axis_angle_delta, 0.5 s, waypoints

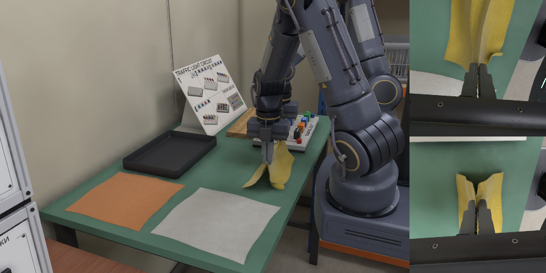R 340 -147 91, 0 0 -100, -99 -12 0, 3. L 320 38 92, 0 0 -100, -99 -12 0, 2. Base. Camera 35 970 550, 43 -83 -37, -89 -45 -4

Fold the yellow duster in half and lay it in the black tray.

right position: 2.0 0.0 6.0; rotation: -0.03 0.06 -1.00 4.4; gripper: 0.3
left position: 3.3 0.1 5.9; rotation: -0.05 0.00 -1.00 4.2; gripper: 0.2
base: 0.0 0.0 0.0
